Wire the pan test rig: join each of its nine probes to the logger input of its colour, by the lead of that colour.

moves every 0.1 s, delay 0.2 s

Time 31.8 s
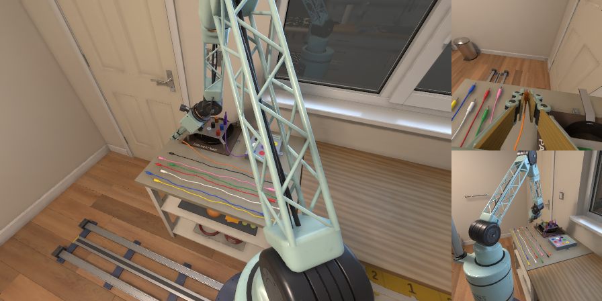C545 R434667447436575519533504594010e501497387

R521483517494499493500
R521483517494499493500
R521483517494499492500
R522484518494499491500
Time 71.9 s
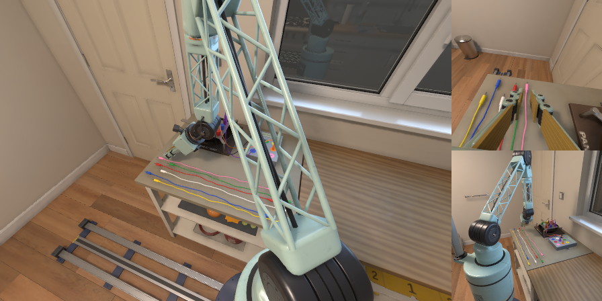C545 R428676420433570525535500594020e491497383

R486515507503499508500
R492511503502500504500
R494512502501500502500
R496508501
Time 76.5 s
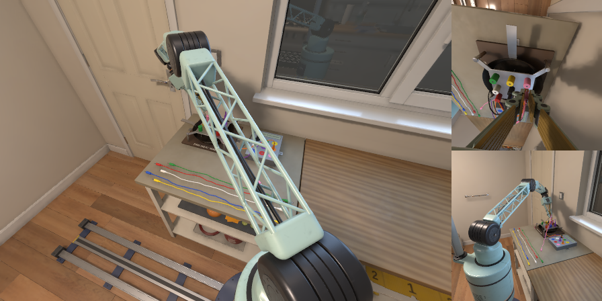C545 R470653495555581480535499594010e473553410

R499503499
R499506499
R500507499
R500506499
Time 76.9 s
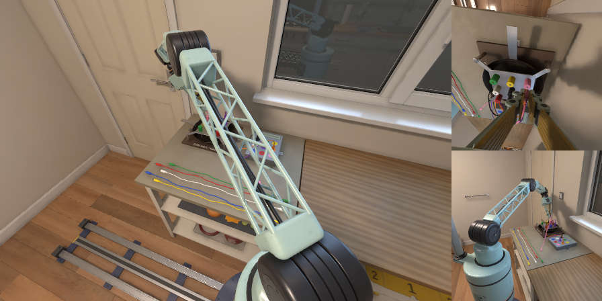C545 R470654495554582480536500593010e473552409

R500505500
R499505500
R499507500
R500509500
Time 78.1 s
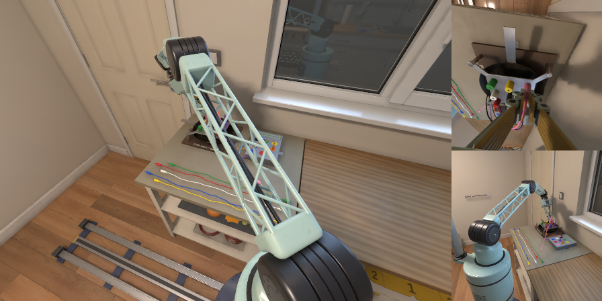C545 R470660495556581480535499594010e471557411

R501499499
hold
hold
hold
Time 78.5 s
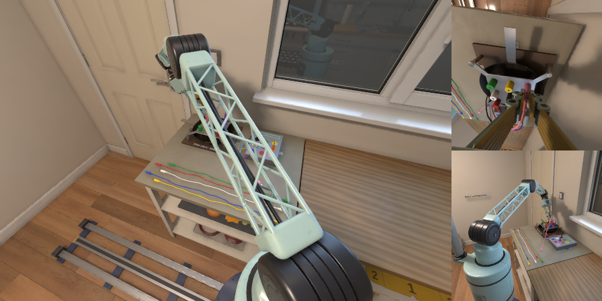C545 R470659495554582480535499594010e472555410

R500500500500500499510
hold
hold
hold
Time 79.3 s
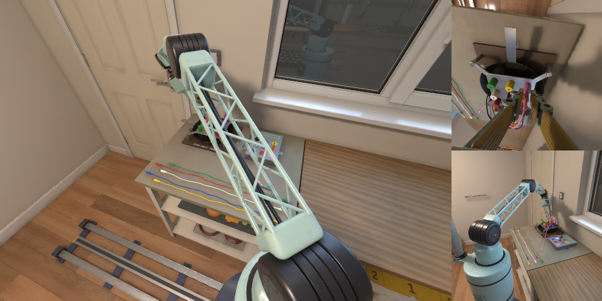C545 R469657495555581480535499594021e472554410

R501452488492490504500
R513468474485483506500
R523485465480478508500
R528494460478475509500
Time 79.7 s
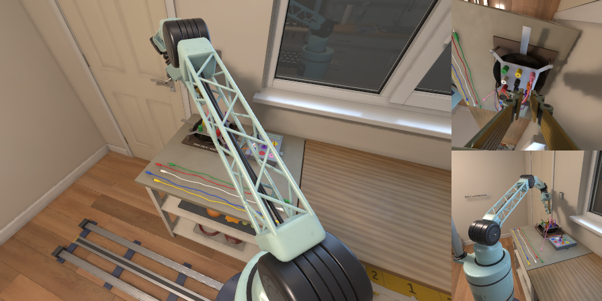C545 R469639491553582479524509597021e473544407

R529496456477474510500
R530499455476473512500
R531502455476474513500
R531506455476474513500
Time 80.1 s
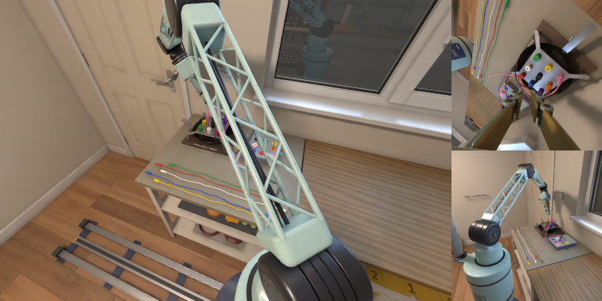C545 R481636474551582474484539590021e480522398

R530511456477474513500
R530515456477474514500
R531517455477474515500
R531522455477473515500
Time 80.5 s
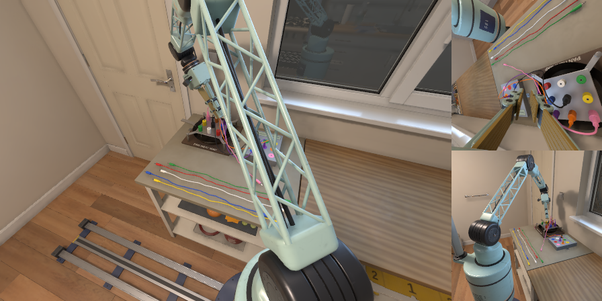C545 R494640454548581467443558558021e489507391

R531524455478473516500
R531527456478474516500
R531528456479474517500
R530531456479474518500
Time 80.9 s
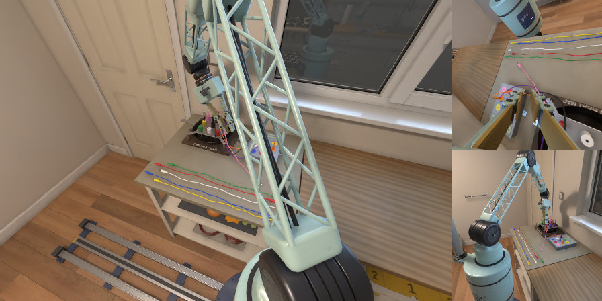C545 R507649435545580460415552510021e497500388

R531532455480475518500
R530534457481475518500
R527532460482477517500
R521525469486482513500
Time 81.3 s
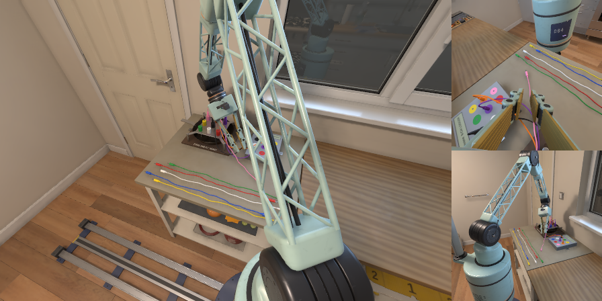C545 R520662416541578453411525463021e503499390

R515517479491488509500
R507508489496494505500
hold
hold
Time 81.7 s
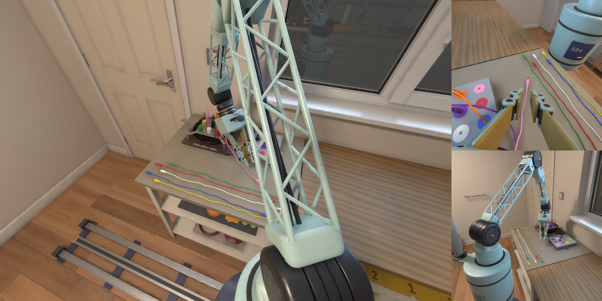C545 R528672404539577449420501439021e508502394

R500500500
R502501498499501499500
R507507491495500496500
R513513483491500493500
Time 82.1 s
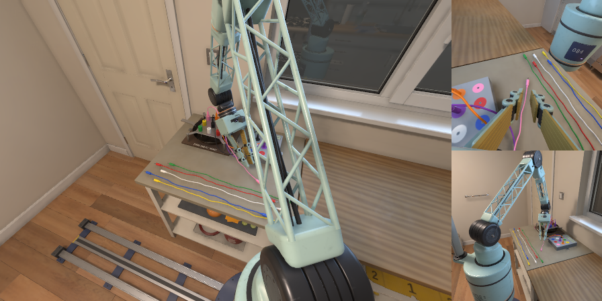C545 R528672404539577449421500439021e508502394

R517518477488500491500
R518519475488500491500
R514518482491500493500
R509514488494500495500
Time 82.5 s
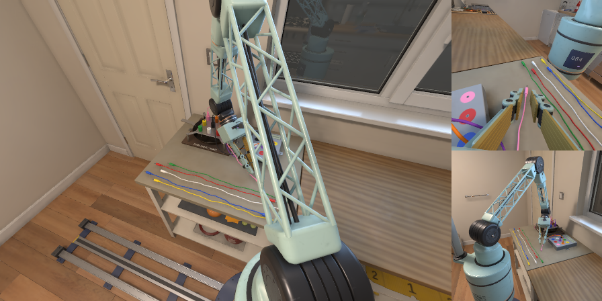C545 R534678396546565439420500440021e507512401

R506512493
R504511495
R502506497
R500502499
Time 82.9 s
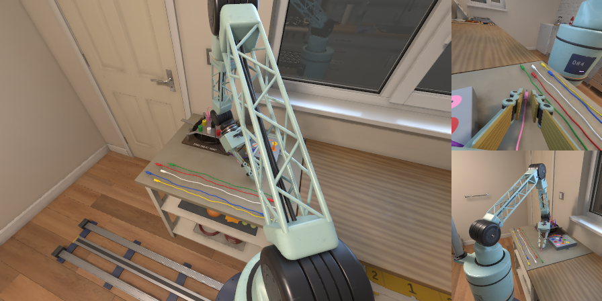C545 R538684391549557434420500440021e506524408

R500500500
R500500500500500500479
hold
hold
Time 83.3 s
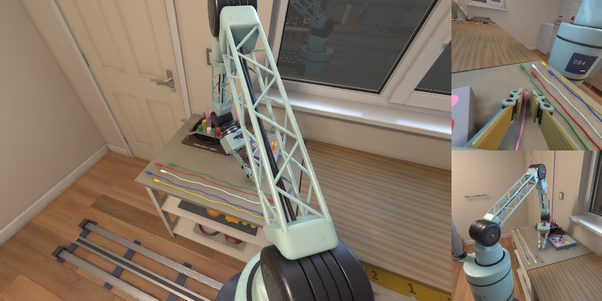C545 R538685390549557435420500440021e506525408

hold
hold
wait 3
R501486500503499505500
R503473501505499510500
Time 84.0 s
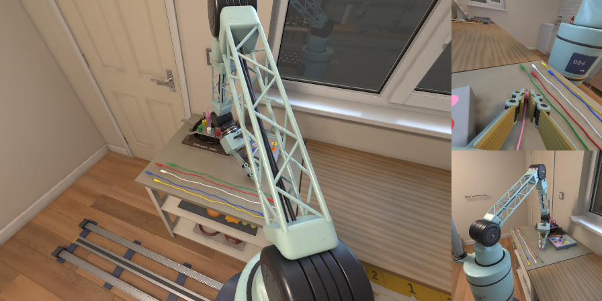C545 R538685390549557435420500440010e506525408

R506465504508499514500
R508466509508498516500
R509466510508498517500
R511467513509497518500
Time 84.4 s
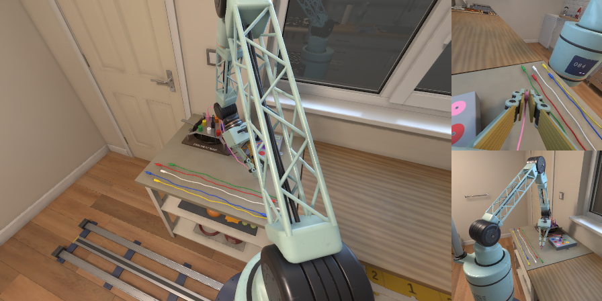C545 R540676391543568440422495437010e512509399

R514467517511496519500
R516468520512496520500
R516470520513496521500
R516474520514495521500
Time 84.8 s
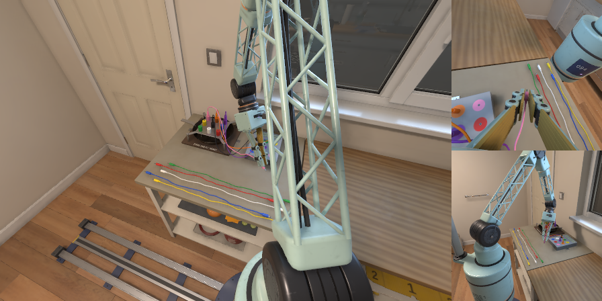C545 R544661397525585453429483432010e528485382

R517478519515495521500
R517483518515495520500
R515488516514495518500
R514493515514495516500
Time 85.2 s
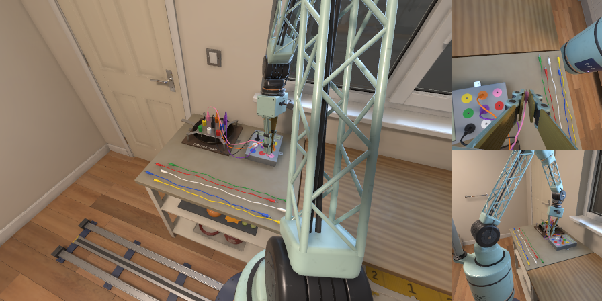C545 R551650406500596473440478423010e547470363

R513497513514495516500
R513501512514496515500
R512504511513496514500
R511506511513496514500
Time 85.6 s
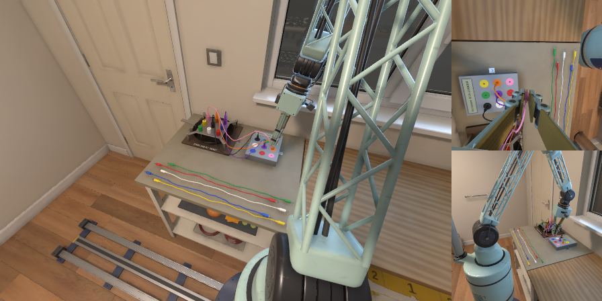C545 R558646412477597491452481414010e561466355

R512509511514496514500
R511515511514497513500
R510521510513497512500
R507528507510498509500
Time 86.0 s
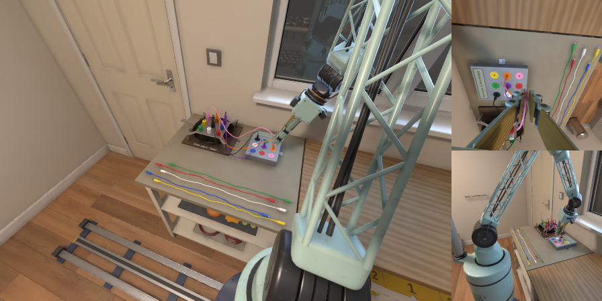C545 R563648417458590508461489409010e576470356

R504533503
R500533501502500501500
R498529500
R499518499
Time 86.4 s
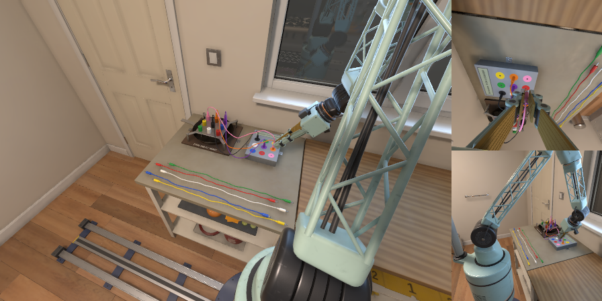C545 R567659420446582518465497407010e590481364

hold
hold
R499500500500500500500
hold
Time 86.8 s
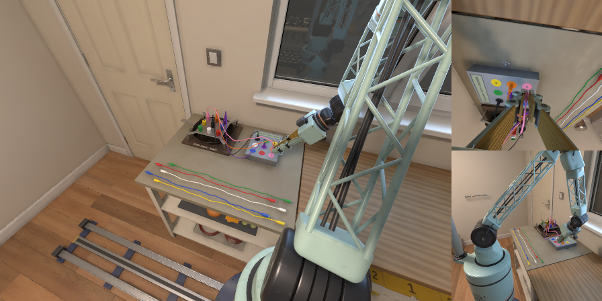C545 R567667420446582519465498406010e594487370

hold
hold
R501502501
R501505501
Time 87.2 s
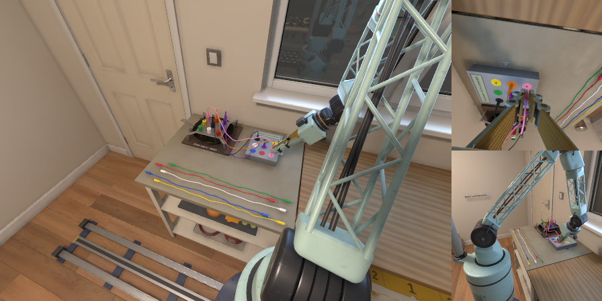C545 R567667420446582519465498406010e593487370

R500506501
R500505500
R500505500
R500505500
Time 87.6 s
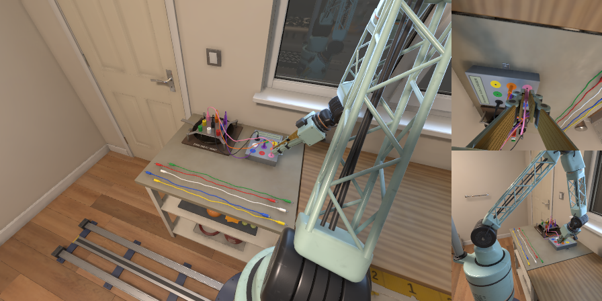C545 R567669420446582519465498406010e594488371

R500507500
R500508500
R500510500
R500510500
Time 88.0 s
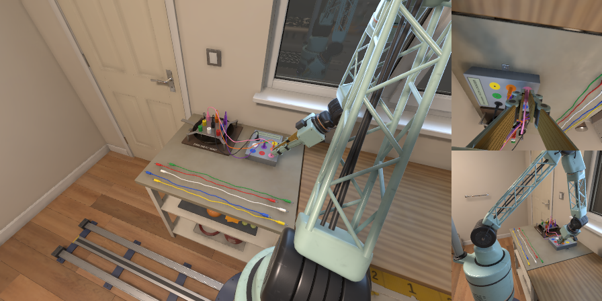C545 R567672421446582519465498406010e595490372

R500511500
R499511500
R499508500
hold
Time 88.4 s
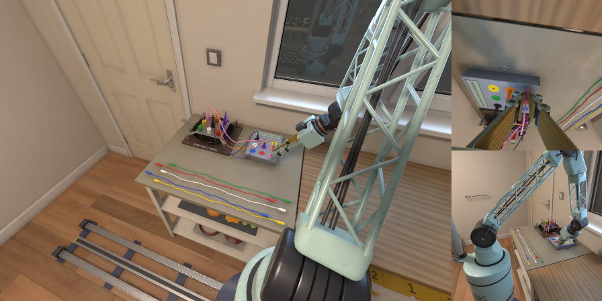C545 R567674420444581519465498406010e597492374

R499503500
R499499500
hold
R499499500
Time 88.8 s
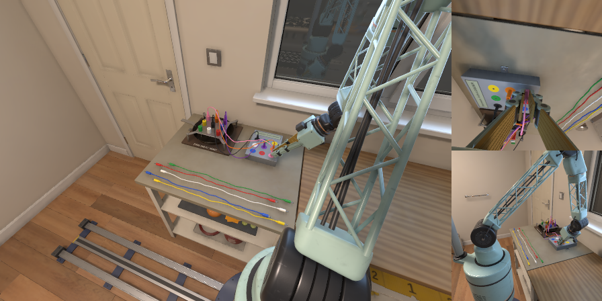C545 R567674420445581519465498407010e597492374

hold
hold
R500499500500500501510
hold
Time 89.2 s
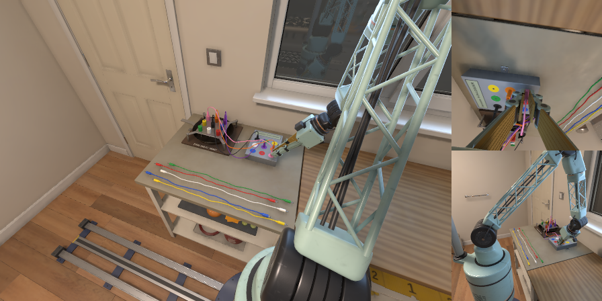C545 R567673420446582519465498406010e595491373

hold
hold
hold
hold
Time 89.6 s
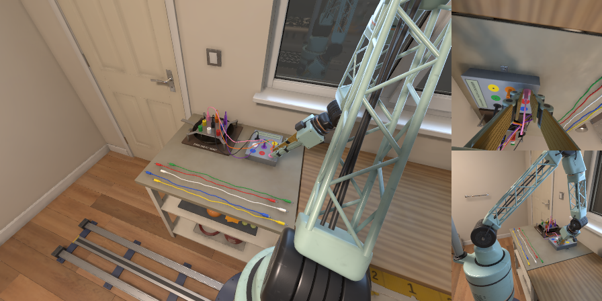C545 R567673420446582519465498406021e596491373

R501493500
R504481499
R506466496499500498500
R508454492497500495500
R504456486494499491500
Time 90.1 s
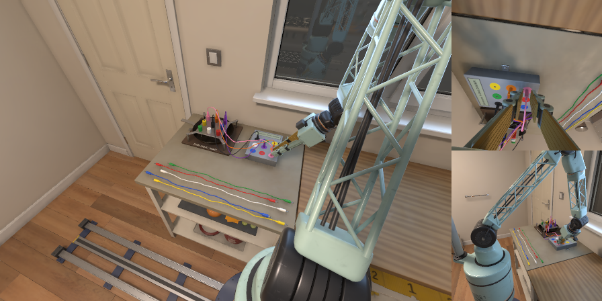C545 R568670420446582519465498407021e595489371

R498471481490498487500
R493486480488498484500
R492494480487498482500
R492498481487497482500
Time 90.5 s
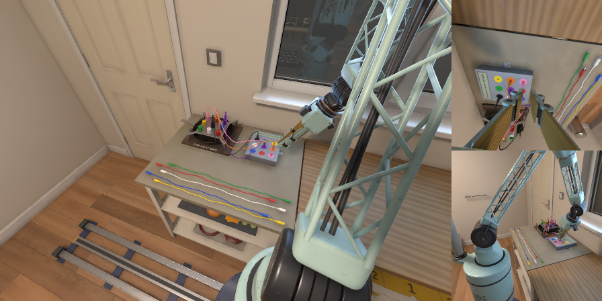C545 R569653415456589512464495407021e582472356

R491502482488497483500
R491504480488498482500
R490505478489498481500
R489507477490498481500
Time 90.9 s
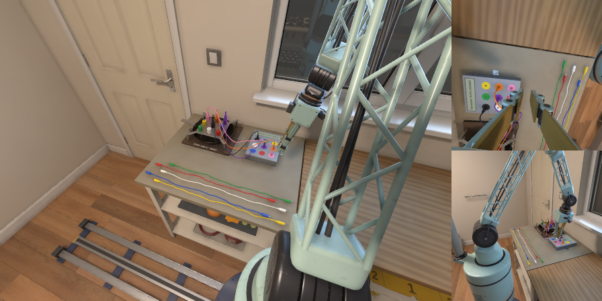C545 R566651406479598496465488407021e566466354

R489510475491498481500
R489512473492498480500
R488515471493498479500
R487517469494498480500
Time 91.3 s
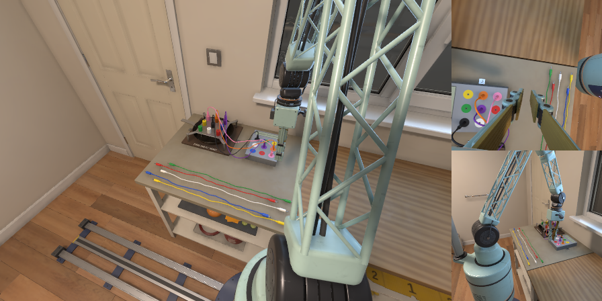C545 R561654396505598482463485408021e550467357

R487520469496498480500
R488521467497498481500
R488522467498498481500
R489522468499498483500
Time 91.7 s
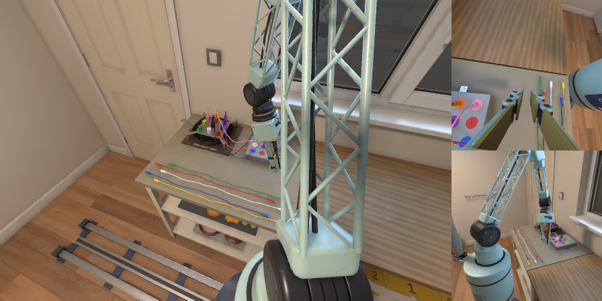C545 R556661383534591475461490408021e531473367

R490518474500498486500
R494512482500499490500
R497507491
hold
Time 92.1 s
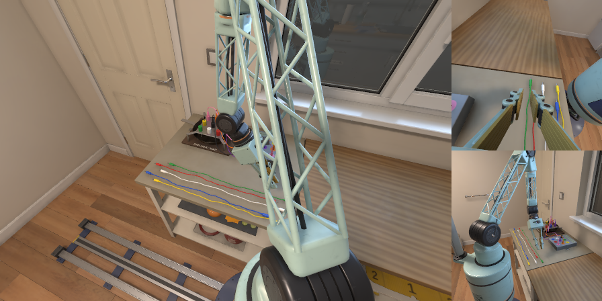C545 R552670371557579477463499407021e507486378

R501500499
hold
R500500500
R500500500500500500500
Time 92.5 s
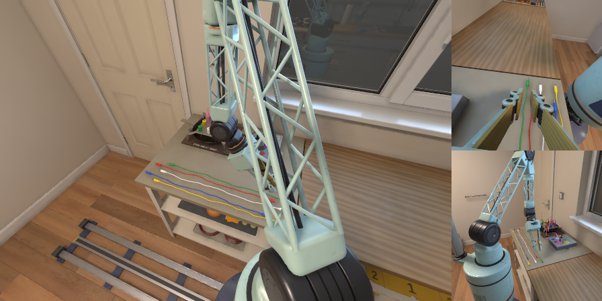C545 R551672368560576477463500407021e503490380

R506504498499500497500
R515510494497500492500
R523516491495500488500
R527518489494500485500
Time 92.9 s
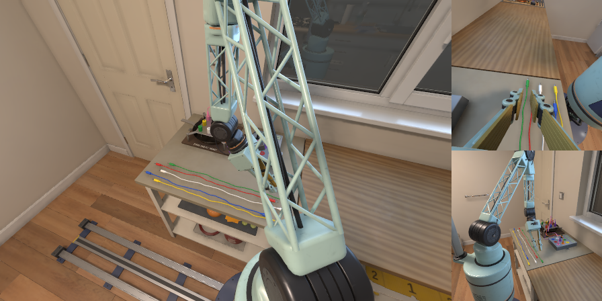C545 R552672368561576476463500407021e503491382

R525518490495500487500
R517516493497499491500
R511512494499499495500
R507512497
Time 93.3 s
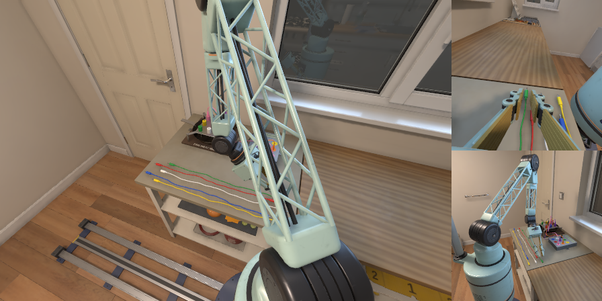C545 R562680363573561470462499407021e499510397

R505510498
hold
R500501499500500500500
hold
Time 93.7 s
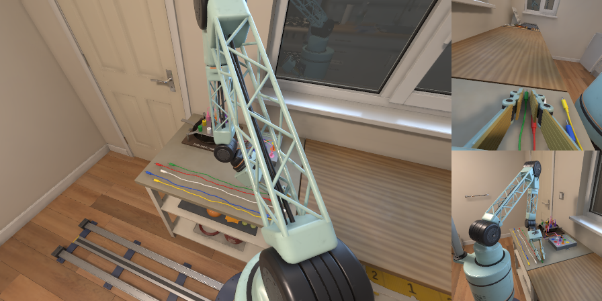C545 R566685362576558469463500407021e497519403

R500500500500500500479
hold
hold
hold
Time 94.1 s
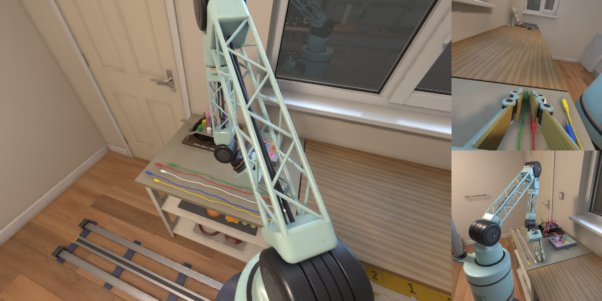C545 R566685362576557469463500407016e497520403

hold
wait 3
R501487501501500504500
R502474503503500509500
R502469507504501513500
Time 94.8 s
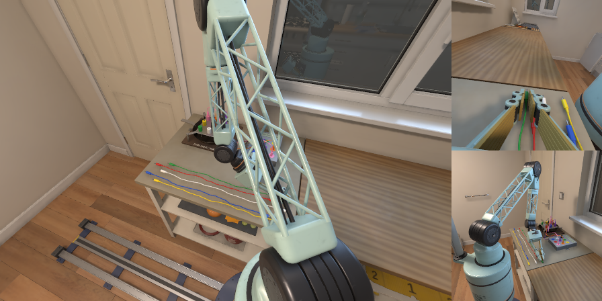C545 R566685362576557469463500407010e497520403

R501472515503501513500
R500474518502502512500
R500474523502502513500
R499474533502501516500
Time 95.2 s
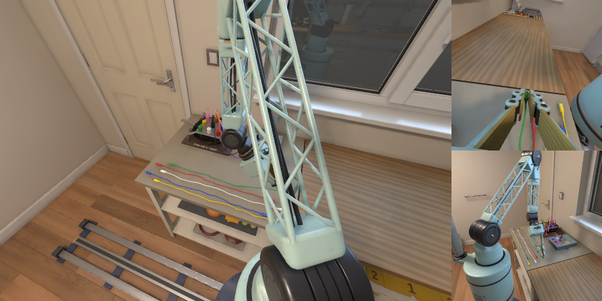C545 R567674365565570472463498407010e511496389

R498475542502502518500
R498476546502503518500
R498476547503502519500
R499477548504502520500
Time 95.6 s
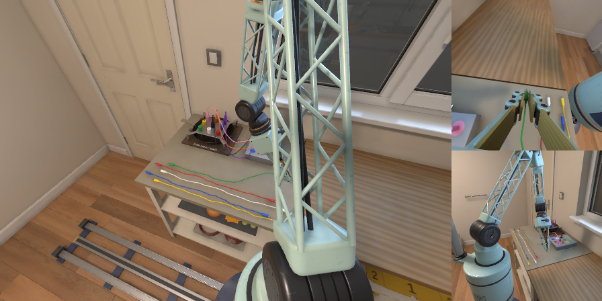C545 R566662379547584473461492408010e529477372

R499479549505502521500
R498481551506502523500
R498484553508502524500
R498489553511502524500
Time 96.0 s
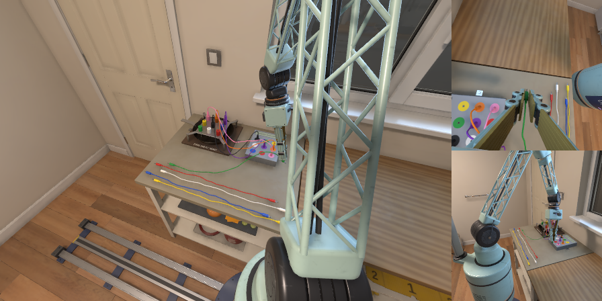C545 R565652399520595475462484409010e545469362

R498494552513503524500
R499498548515503524500
R499503545516503523500
R499507543517503522500
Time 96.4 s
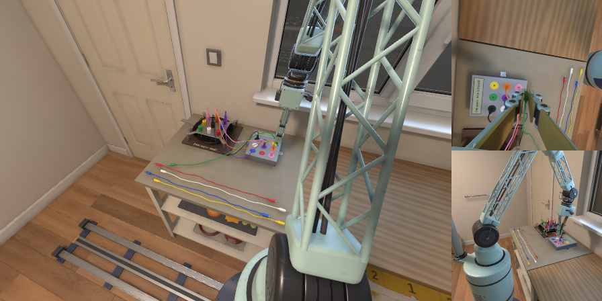C545 R564646422487598486465483408010e559470362

R498510542517504522500
R499517535515503519500
R499525526511503514500
R498532515507502509500
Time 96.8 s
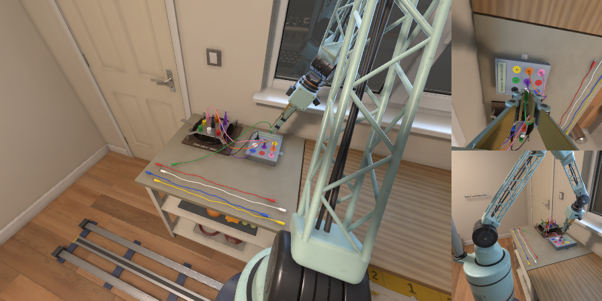C545 R564648440457590507466492406010e575478367

R499535506504502504500
R499533500
R498528498
R498518498
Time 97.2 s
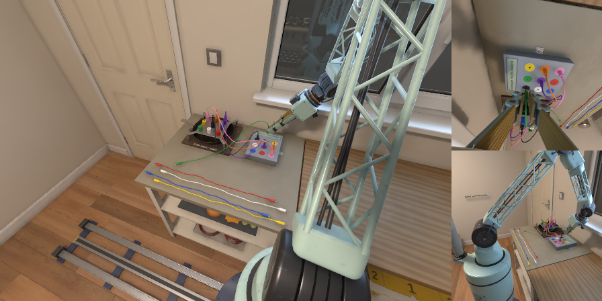C545 R564659448445582518465497406010e586490376

R499507499
hold
hold
R500503500
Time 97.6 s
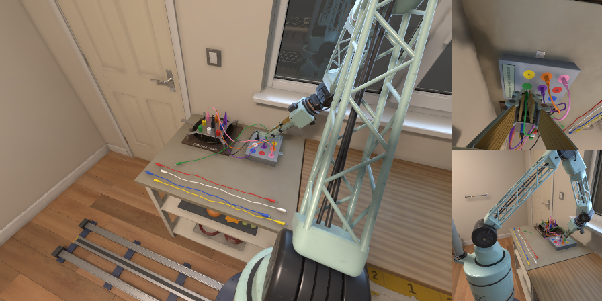C545 R564667448445582519464498407010e587494381

R500506500
R500507500
R500505500
R500504500
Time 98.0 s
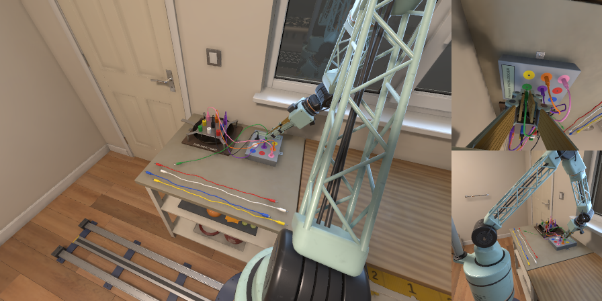C545 R564668448446582519464498407010e587495381

R500506500
R500507500
R500508500
R500509500
